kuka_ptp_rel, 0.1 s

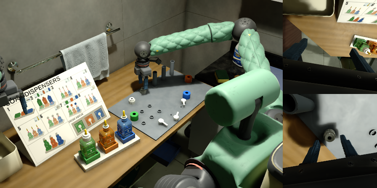R joints 116 38 -115 103 -72 77 -19, 771 -150 883, 0 0 -100, -98 21 0, 52. L joints 137 76 -106 105 -71 115 -148, 598 557 1137, 0 0 -100, 0 -100 0, 110. Torso joints 460. Camera -268 643 1776, 64 -48 -59, -60 -80 -1

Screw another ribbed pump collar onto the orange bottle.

R: PTP_REL {A1 -0.43, A2 -0.04, A3 -0.13, A4 0.03, A5 -0.38, A6 -0.36, A7 0.10}
